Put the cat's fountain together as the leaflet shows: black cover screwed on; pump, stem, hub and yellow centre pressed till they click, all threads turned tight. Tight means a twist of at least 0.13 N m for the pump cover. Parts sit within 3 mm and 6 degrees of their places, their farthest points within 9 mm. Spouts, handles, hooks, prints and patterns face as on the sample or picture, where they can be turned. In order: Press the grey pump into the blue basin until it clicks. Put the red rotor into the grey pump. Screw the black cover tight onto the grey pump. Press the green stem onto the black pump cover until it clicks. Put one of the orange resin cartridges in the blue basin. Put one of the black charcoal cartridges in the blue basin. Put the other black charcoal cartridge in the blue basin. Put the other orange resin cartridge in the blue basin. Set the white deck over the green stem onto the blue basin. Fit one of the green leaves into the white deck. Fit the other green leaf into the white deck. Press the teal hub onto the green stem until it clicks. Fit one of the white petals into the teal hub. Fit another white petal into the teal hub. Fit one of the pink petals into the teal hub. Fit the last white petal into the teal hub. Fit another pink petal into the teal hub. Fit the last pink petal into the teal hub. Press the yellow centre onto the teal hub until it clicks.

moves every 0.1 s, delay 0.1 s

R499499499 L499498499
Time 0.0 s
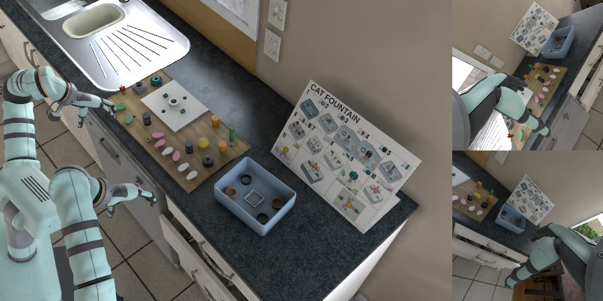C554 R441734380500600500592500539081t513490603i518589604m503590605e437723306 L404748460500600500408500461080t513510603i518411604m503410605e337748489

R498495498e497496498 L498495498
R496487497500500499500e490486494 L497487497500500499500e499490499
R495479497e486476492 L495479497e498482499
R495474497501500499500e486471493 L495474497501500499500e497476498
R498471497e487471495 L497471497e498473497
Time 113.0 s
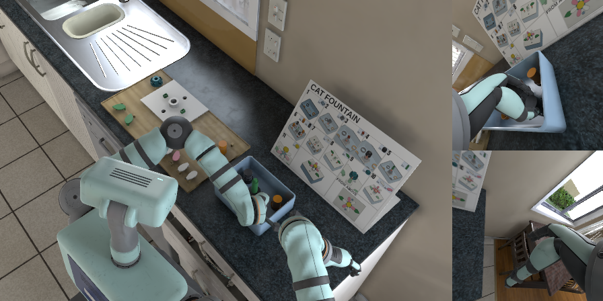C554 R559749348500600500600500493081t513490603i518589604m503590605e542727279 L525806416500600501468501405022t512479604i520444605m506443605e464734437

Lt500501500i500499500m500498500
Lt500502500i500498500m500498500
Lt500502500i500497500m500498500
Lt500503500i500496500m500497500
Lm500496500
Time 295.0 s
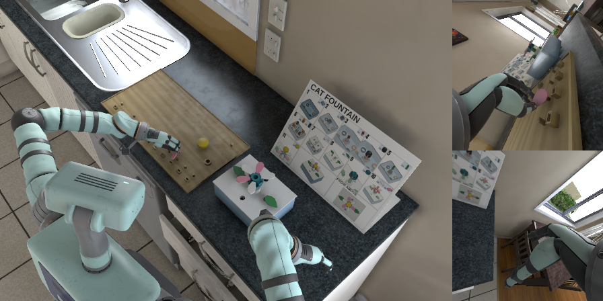C554 R543749350500600500600500497081t513490603i518589604m503590605e529727279 L454810479556583504420554526003t512467603i520449605m505454604e349755463

L501498500504489506500
L502498500505486508500
L502497501505485509500
L502496502504485509500
L503497503504485509500
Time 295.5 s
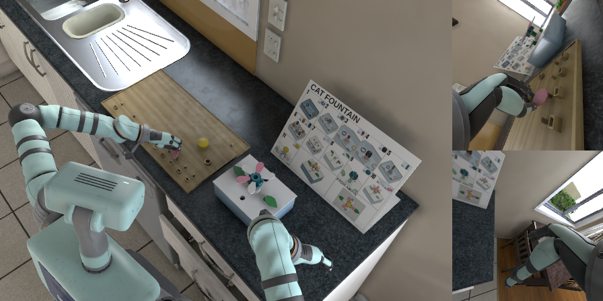C554 R543749350500600500600500497081t513490603i518589604m503590605e529727279 L454809481543588521410542510003t512467603i520449605m505454604e351747462

L503497504504486510500
L502498504503486511500
L502498505503486512500e529478503
L503498506502487513500
L504498507502487513500
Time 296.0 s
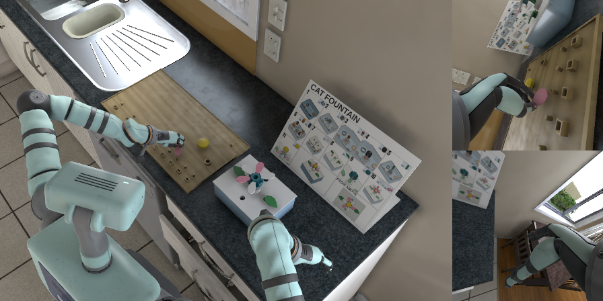C554 R543749350500600500600500497081t513490603i518589604m503590605e529727279 L455809484518592534404523486003t512467603i520449605m505454604e362735464

L504498507502487513500e531489502
L504499507501488513500e529493502
L504500507500488514500e531496502
L504500507500489515500e532496501
L504501506500490515500e534498500
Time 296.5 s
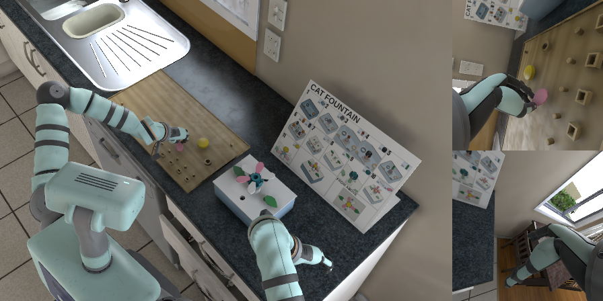C554 R543749350500600500600500497081t513490603i518589604m503590605e529727279 L456809488485592536407499463003t512467603i520449605m505454604e378728464

L504501506499491515500e533499499
L503501504499494513500e529497497
L501501502499496510500e523498497
L500500501500498505500
hold
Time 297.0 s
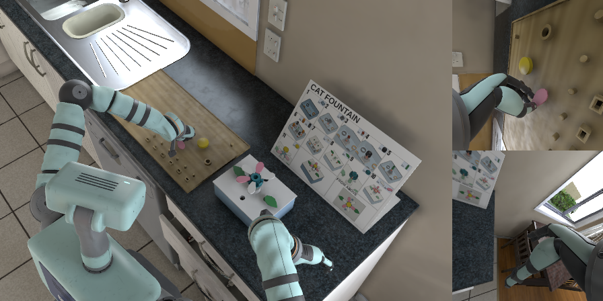C554 R543749350500600500600500497081t513490603i518589604m503590605e529727279 L458810491457585531416476451003t512467603i520449605m505454604e394727463

hold
hold
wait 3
L498499500
hold
hold
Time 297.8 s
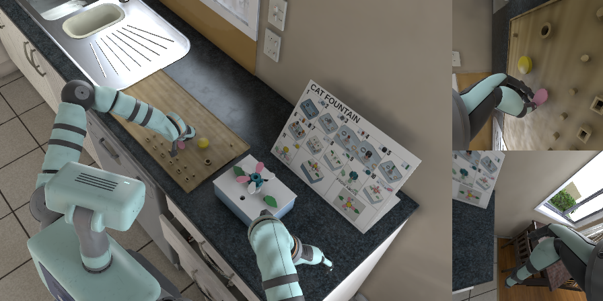C554 R543749350500600500600500497081t513490603i518589604m503590605e529727279 L457811492456584531417475451003t512467603i520449605m505454604e394727463

hold
L499500499
L499501499
L499501500
L499500500
Lt501498499i500502499m501497500
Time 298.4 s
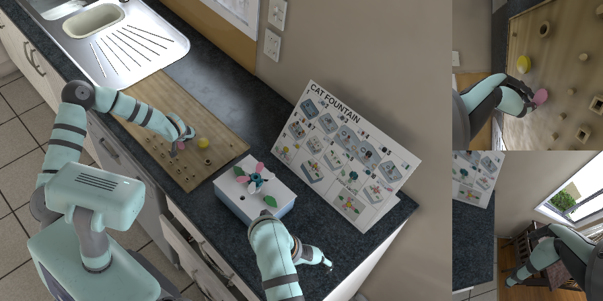C554 R543749350500600500600500497081t513490603i518589604m503590605e529727279 L457811492456584531417475451003t512467603i520449605m505454604e395727464

L499499499t501508501i500495500m501490501
Lt501515502i500490501m501485502
Lt500515501i500490500
Lt500509500i500494500
Lt500504500
